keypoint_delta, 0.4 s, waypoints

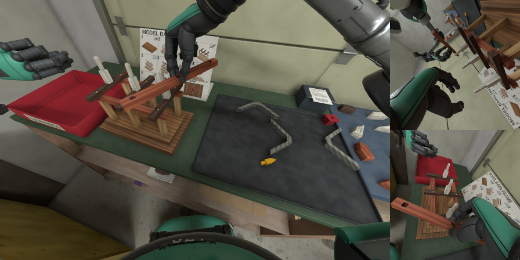R -38 162 300, -15 98 -15, -65 1 76, 15, tips 12 34 126, 21 63 127, 4 64 127, -10 40 66, -21 39 60. L -359 152 369, 42 1 91, -91 -1 42, 27, tips 15 -26 125, 24 -68 126, 6 -68 125, -10 -40 67, -22 -39 59. Base. Camera 448, 1 78 62, 100 -1 0

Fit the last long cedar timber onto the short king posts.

R430472530469500531506499518t500518494i500491498m500491496r500500500l500500500 L500500500495500502504500498t500500500i500500500m499500500r500500500l500500500 B500500500
